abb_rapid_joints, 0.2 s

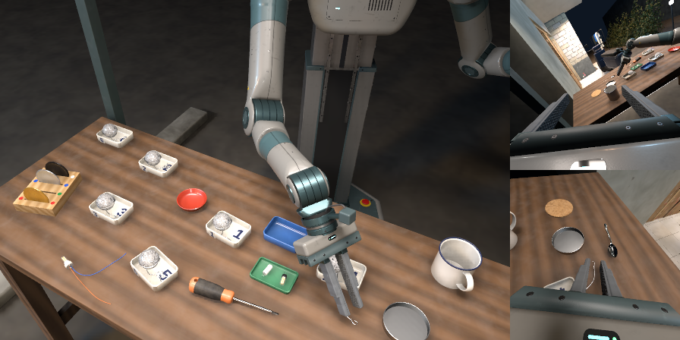R joints 31 3 -19 77 -156 65 -17, 778 -49 41, 55 38 -75, 57 -82 0, 24. L joints -25 25 50 128 -78 68 -69, 414 419 284, 80 -57 -19, -59 -73 -34, 128. Torso joints 812. Base. Camera 1244 -219 817, -75 -4 -67, -6 100 0
T_ROB_R: MoveAbsJ [31.0,2.7,-19.3,77.0,-155.9,65.2,-17.1], vmax, fine, tool0;
T_ROB_R: g_MoveTo 24.0;
T_ROB_L: MoveAbsJ [-24.5,24.9,50.3,128.5,-77.9,67.8,-68.7], vmax, fine, tool0;
T_ROB_L: g_MoveTo 128.0;
Set_torso [812.0];
Set_base [0.0,0.0,0.0];

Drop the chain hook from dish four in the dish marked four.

T_ROB_R: MoveAbsJ [31.0,2.8,-19.3,77.0,-156.0,65.1,-17.1], vmax, fine, tool0;
T_ROB_L: MoveAbsJ [-24.5,24.9,50.3,128.4,-77.9,67.8,-68.7], vmax, fine, tool0;
